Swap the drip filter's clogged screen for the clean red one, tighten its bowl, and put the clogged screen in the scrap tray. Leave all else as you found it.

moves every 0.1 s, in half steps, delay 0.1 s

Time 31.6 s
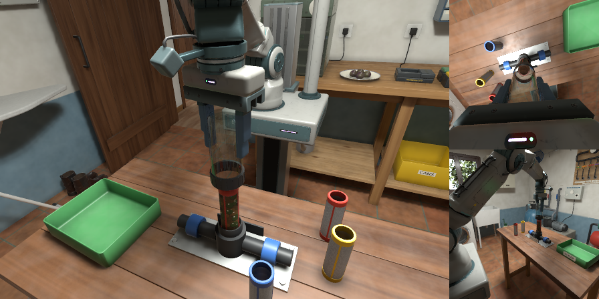C531 R498551335500600500422500563053e495484422

R501488547500538500500
R503510563500538500500
R505528575500538500500
R506538579500538500500
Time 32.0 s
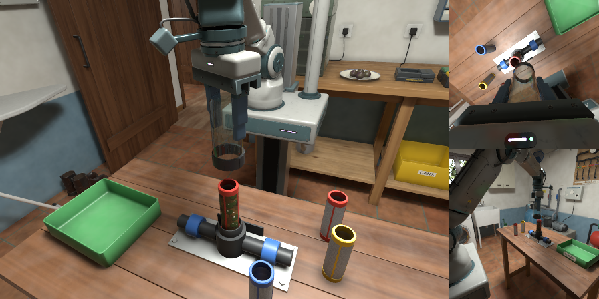C531 R499552347500600500442500582053e497475433

R505546578500540500500
R505550570502540499500
R503556558502538499500
R503560546500538500500
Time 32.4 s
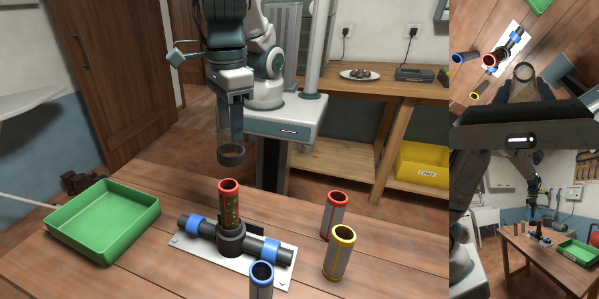C531 R500561360500600500464500593053e500470441

R502568533500538500500
R503572521500538500500
R501578511502538499500
R500578504500538500500
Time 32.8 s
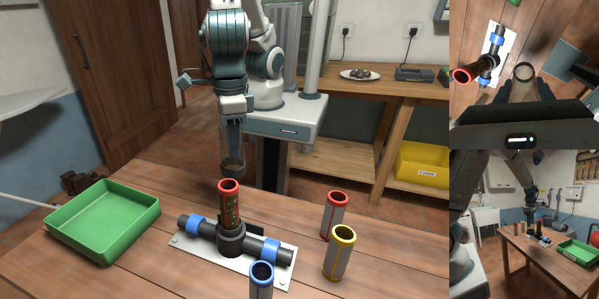C531 R500575367500600500490500600053e501469441

R500574500500536500500
R500564500500530500500
R498548501501522502500
R500532500501514502500
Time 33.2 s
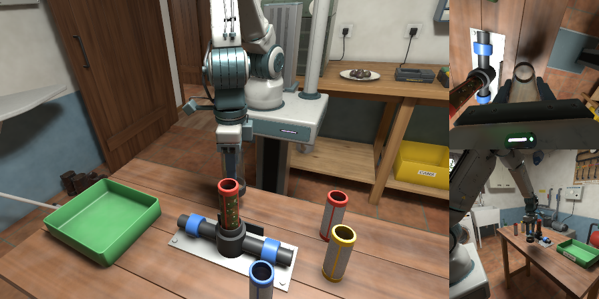C531 R500590367500600500515500599053e499475433

R500514500500508500500
hold
hold
hold
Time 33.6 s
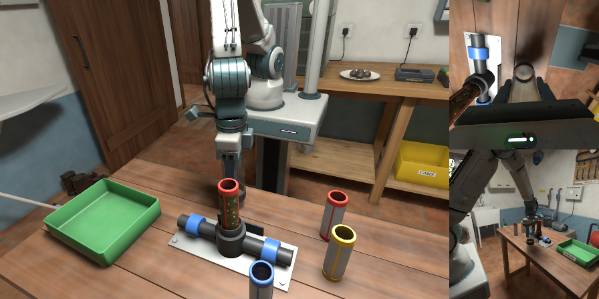C531 R500592367500600500519500598053e499475432

R500512500
R500524500
R500530500
R500526500
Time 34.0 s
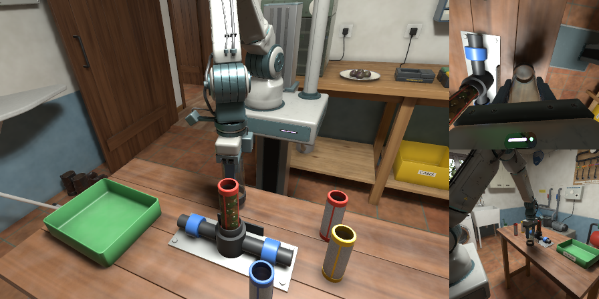C531 R500596367500600500519500598053e499477429

R501522502
R500516500
R500508500
hold
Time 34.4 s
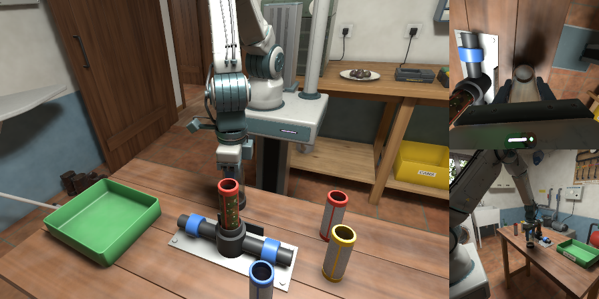C531 R500599367500600500519500598053e498478428

R500504500
hold
R500504500500500500523
hold
hold
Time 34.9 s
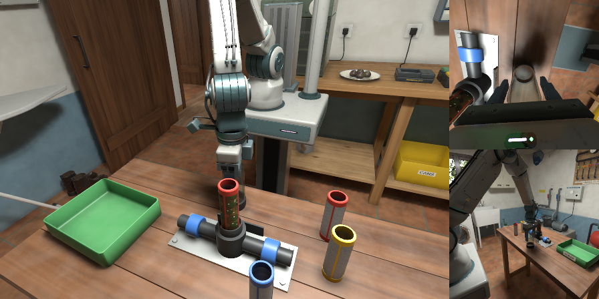C531 R500600367500600500519500598076e498479428

hold
R500496500
R500478500
R500452500
R500422500498502501500
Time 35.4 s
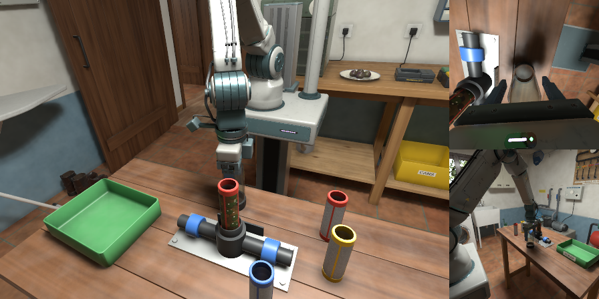C531 R500597367500600500519500598076e498478428

R500406496498506501500
R498408485491526500500
R499424473484546500497
R499448466481560499500
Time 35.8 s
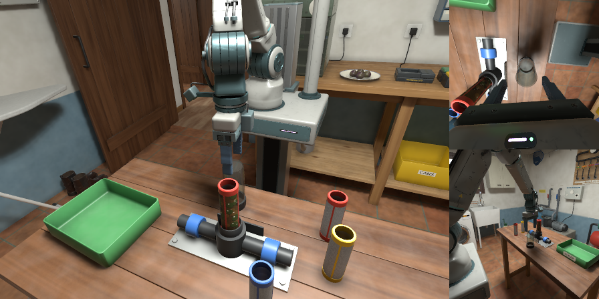C531 R500578364499600494535506593073e504469439

R499466462478562498500
R498480460477564497500
R497484463476564495500
R498486464476562490500
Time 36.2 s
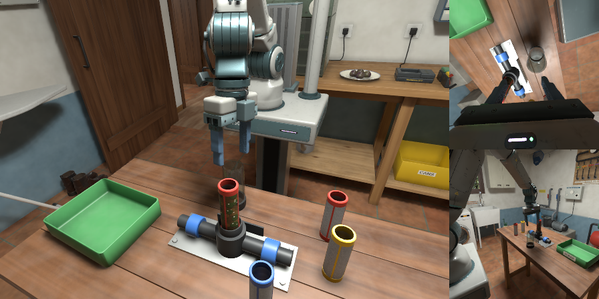C531 R500573356495598480572517567073e510467441

R497486463475562489496
R499486462476562486500
R500488463475560484500
R500488463474560482500
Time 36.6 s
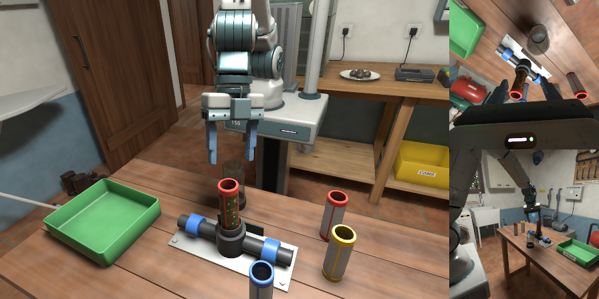C531 R500570349493594468593518532069e513466441

R498488464473558481500
R499488466476552481500
R499490470479544482497
R500492479485532485500
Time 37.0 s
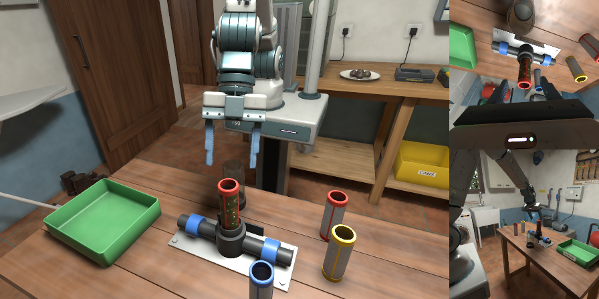C531 R499568342490588453599506488066e518466440

R499494487490522490500
hold
hold
R500500500500500500500
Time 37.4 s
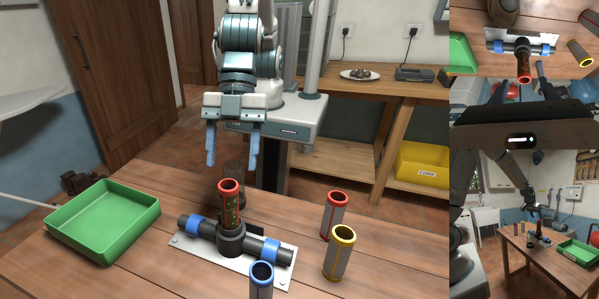C531 R499567340489586450598500478066e519466439

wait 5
R498502501
hold
hold
hold
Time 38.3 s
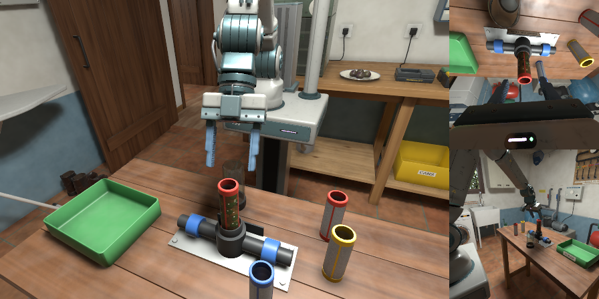C531 R499567340489586450598500478066e519466439

R500514491
R497530483500500500496
R495544475
R493550472500500500497
R493552472
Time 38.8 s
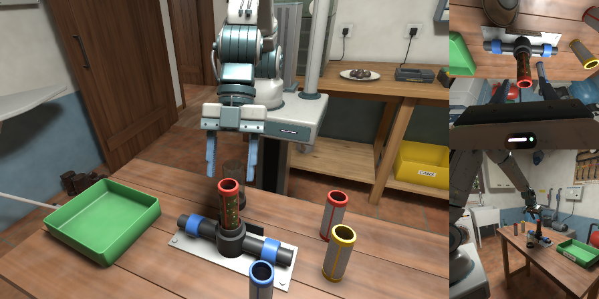C531 R499572337489586451598500478062e518469434

R493548472
R494536478
R497524486
R499512494
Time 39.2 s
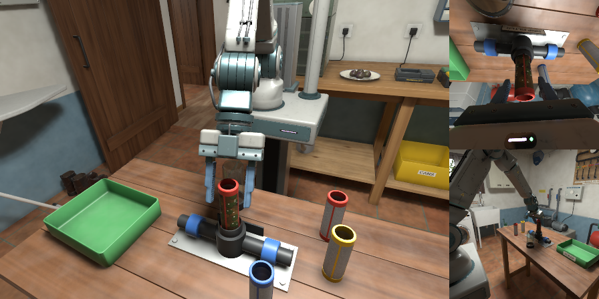C531 R497582331489586451598500478059e516475425

hold
hold
R500500500500500500472
R500500500
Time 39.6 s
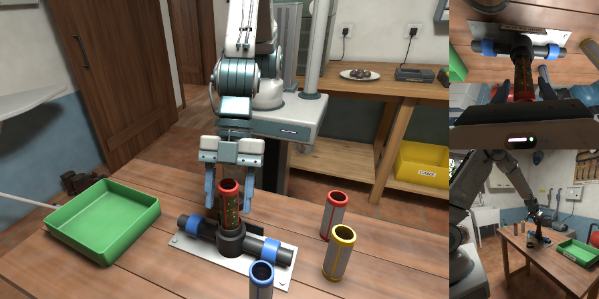C531 R497583331489586451598500478059e516475424

hold
hold
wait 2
R498476501500504500500
R498450501500508500500
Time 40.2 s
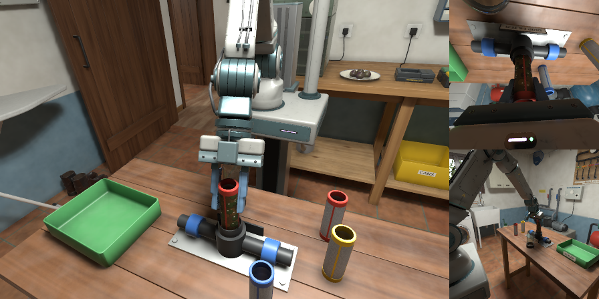C531 R497583331489586451598500478036e516475424

R492418502500512500500
R481410506502514499500
R447432512502518499500
R415472520502520499500
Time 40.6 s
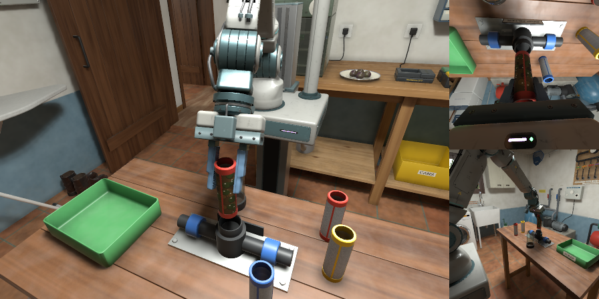C531 R495567331485587452595500470036e519470432

R395508525500518500500
R392526528500516500500
R394532527500514500500
R394534527500514500500
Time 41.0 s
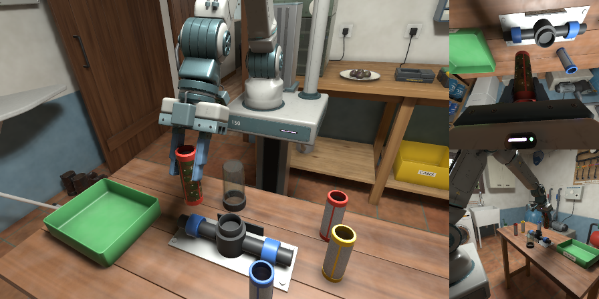C531 R477568336480587455591500459036e514471432

R394534528501514502500
R394534528501516502500
R396532527498516501500
R396534527498514501500
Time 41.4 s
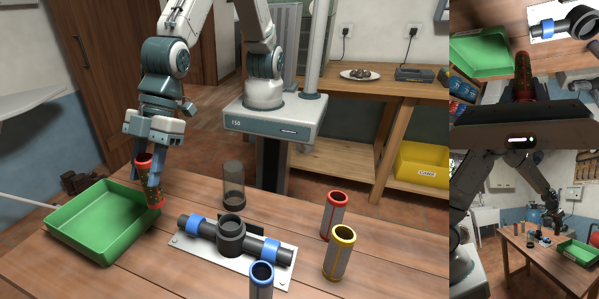C531 R455575341475587457587500450036e504475430

R395534529498514501500
R396532527498514501500
R404530524498514501500
R418528521498512501500
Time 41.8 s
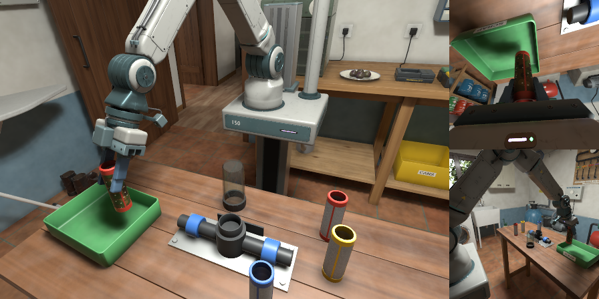C531 R434582347471586459581500441036e492481429

R447528516501510502500
R474528508501506502500
R494518501
hold
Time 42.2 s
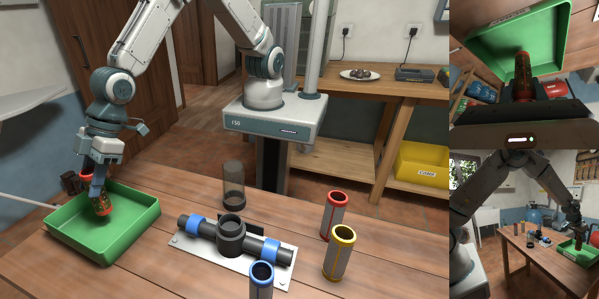C531 R422588350467586461577500436036e486486426

hold
hold
hold
hold
R500514500
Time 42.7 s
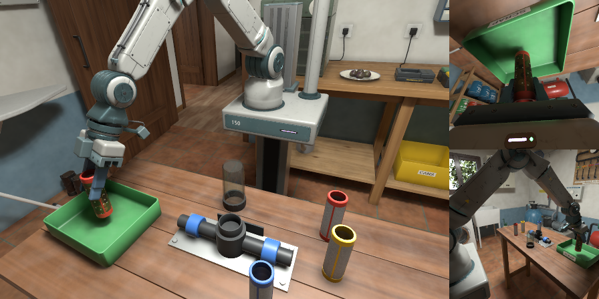C531 R422589350467586461577500436036e486486426

R500530500
R500536500
R500530500
R501524502
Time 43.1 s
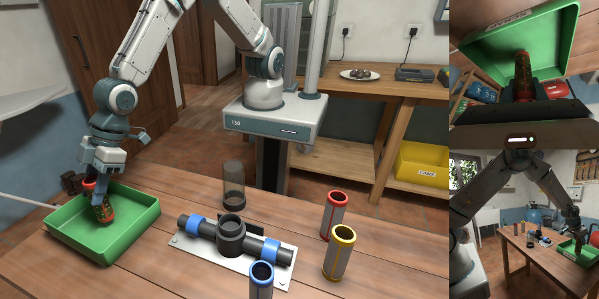C531 R422593350467586461577500436036e485488425

R501520502
hold
hold
R500506500
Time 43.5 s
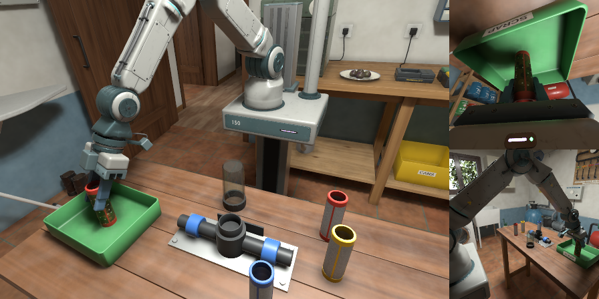C531 R422597350467586461577500436036e484490424

hold
R500506500500500500536
hold
hold
hold
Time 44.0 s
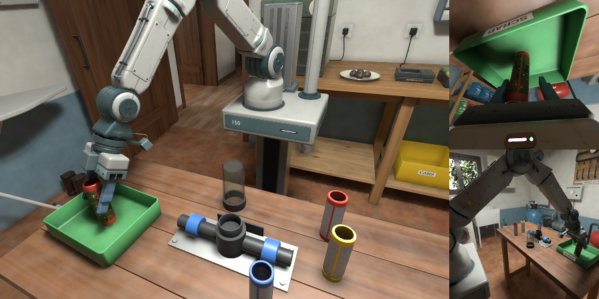C531 R422597350467586461577500436072e484490424

R501496502
R508478509
R518456520
R533430530
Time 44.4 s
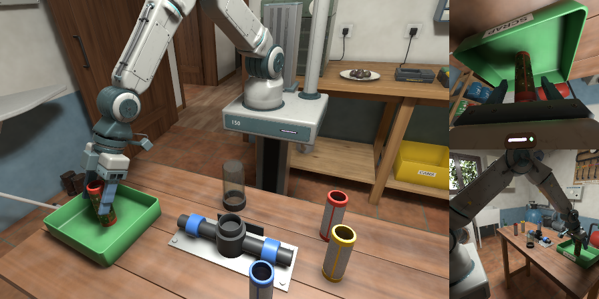C531 R422596350467586461577500436072e484489424

R551422533502496499500
R577436523503490498500
R600460510503484498500
R613484496503480498500
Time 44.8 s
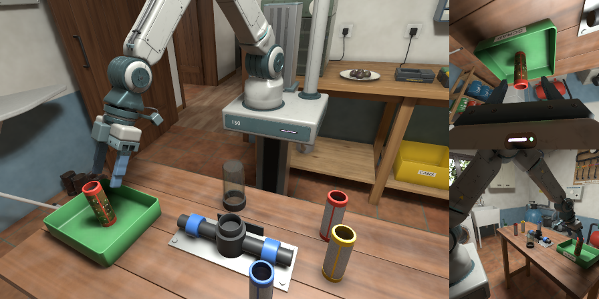C531 R432582356468586460579500438072e493477433

R616496490503478498500
R616500490505476497500
R618500489503476498500
R618500489503476498500
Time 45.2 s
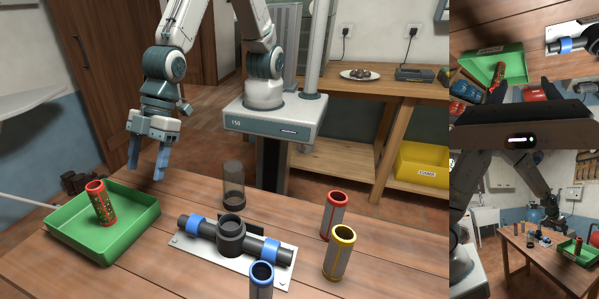C531 R455580355476588458587501451072e503471436

R618502489503476498500
R617500487501476497500
R617500487501478497500
R618500489500478500500
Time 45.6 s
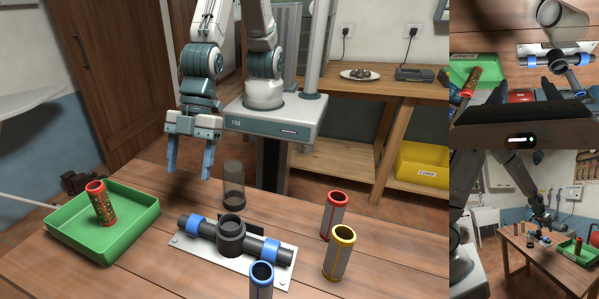C531 R479580353484589457594501466072e511468438

R619500488500476500500
R619500488499476498500
R618500489499476498500
R616500490499476498500
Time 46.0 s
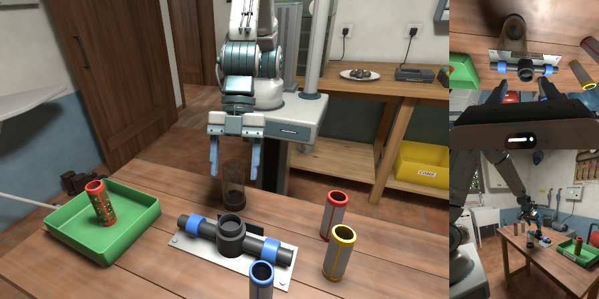C531 R503580350491589454598500482072e519467438

R618500489499476498500
R618500489497476499500
R618500489497476499500
R610500491497478499500
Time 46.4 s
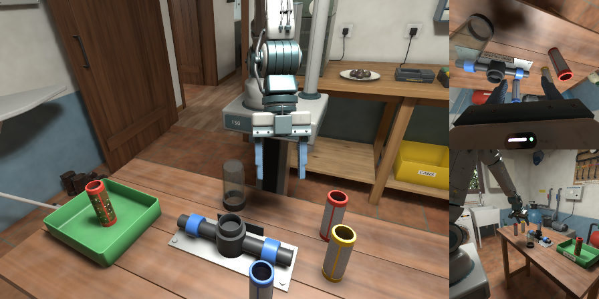C531 R527580348500588452600500499072e527466437

R594500491497482499500
R570500493498486501500
R547498494498492501500
R523498496
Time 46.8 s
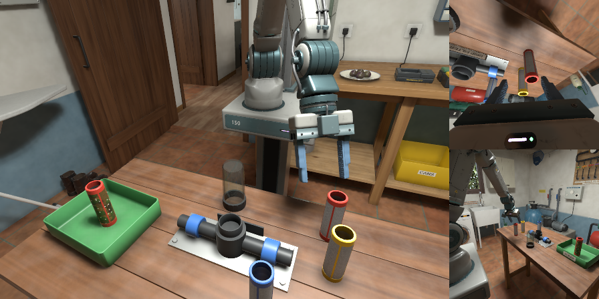C531 R546580346506587452599500512072e534467435

R507500501499498498500
hold
hold
R502514492500500500497
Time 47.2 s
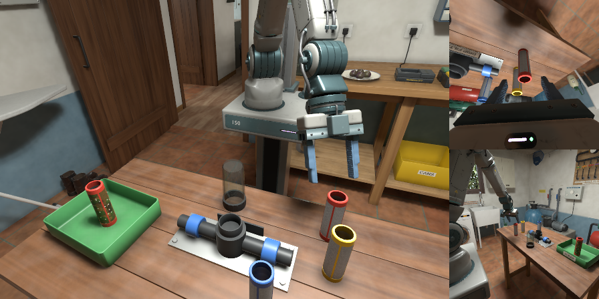C531 R549580346507587451599500514072e535467435

R502532483500500500495
R504548475
R505554472500500500497
R505556472
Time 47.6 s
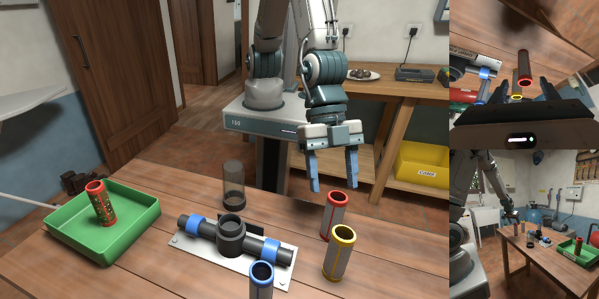C531 R550586343507587451599500514067e536470430

R503552473
R503540477
R501526486
R501512493
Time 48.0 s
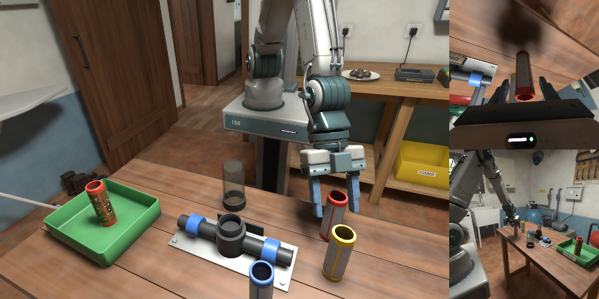C531 R551596338507587451599500514064e538477420

hold
hold
R501500502500500500467
hold
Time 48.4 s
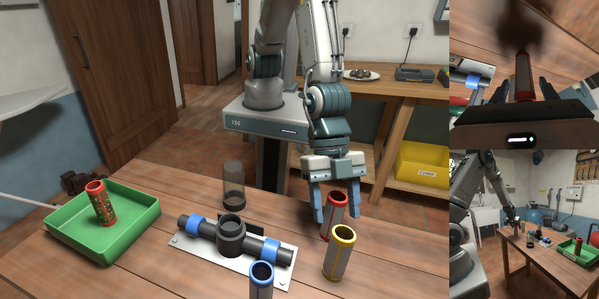C531 R551598337507587451599500514064e538478419

hold
R498500501
hold
hold
hold
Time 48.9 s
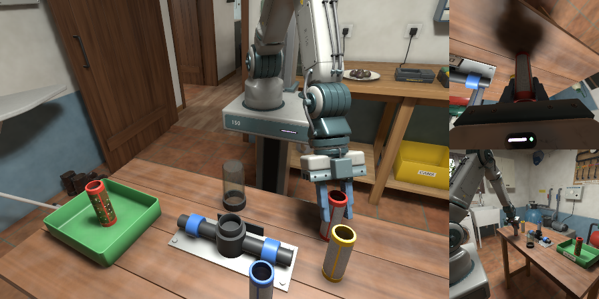C531 R551598337507587451599500514036e539478419

R500476500500504500500
R493450499500508500500
R468430495501512502500
R436430492501516502500
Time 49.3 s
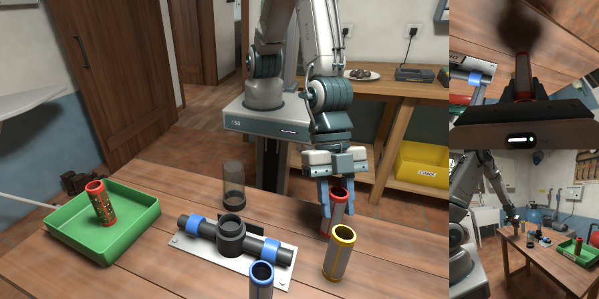C531 R551593337506587451599500511036e539476422

R408444487502518499500e451478527
R392458487500518500500e441486517
R387466487500518500500e442492512
R387466487500518500500e450494512
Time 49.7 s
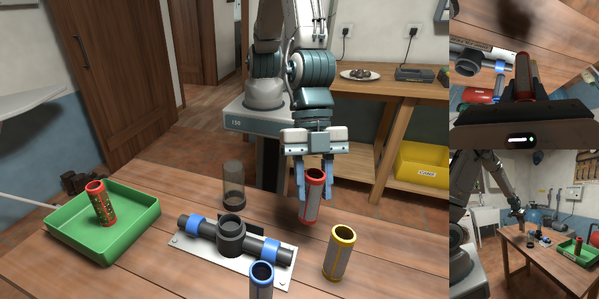C531 R531581335499587451600500498036e528471428

R389464487500518500500
R387468488500518500500
R396470487498516501500
R410476491498514501500
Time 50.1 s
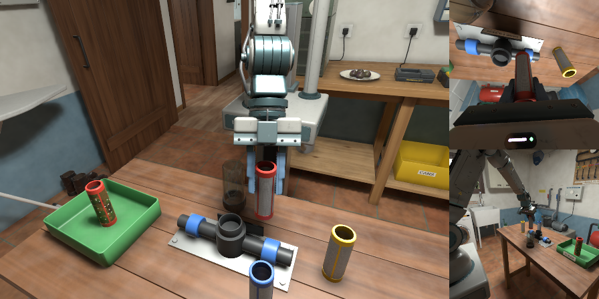C531 R511575332494587452599500487036e521471430

R439492493498510501500
R466510496500508500500
R487514498
hold
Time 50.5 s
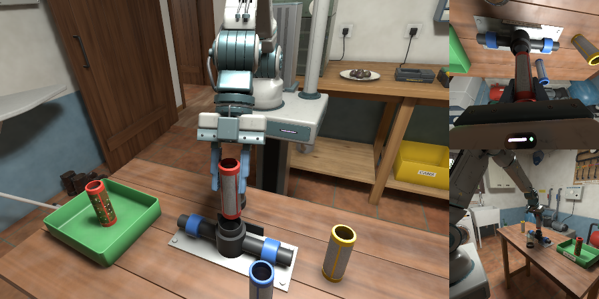C531 R498573331490587452598500479036e516472429

hold
hold
R501516502
R501532502
